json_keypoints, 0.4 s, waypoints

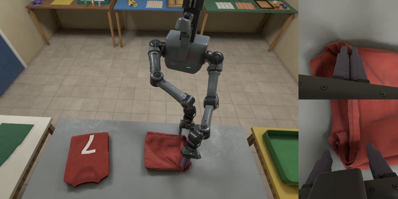R 584 180 831, 57 10 -81, 30 -95 10, 68. L 787 220 833, 60 -7 -80, 29 -91 30, 6. Base. Camera 1214 143 1937, -60 -23 -76, -35 94 0
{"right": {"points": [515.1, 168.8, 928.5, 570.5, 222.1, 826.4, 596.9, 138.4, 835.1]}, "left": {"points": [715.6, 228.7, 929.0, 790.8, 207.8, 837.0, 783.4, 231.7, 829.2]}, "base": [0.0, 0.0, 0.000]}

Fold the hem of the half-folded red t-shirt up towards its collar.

{"right": {"points": [515.2, 170.2, 928.1, 570.7, 224.1, 826.4, 597.1, 140.3, 834.6]}, "left": {"points": [714.8, 229.0, 928.6, 790.0, 209.0, 836.4, 783.0, 231.3, 829.1]}, "base": [0.2, -0.5, 0.000]}
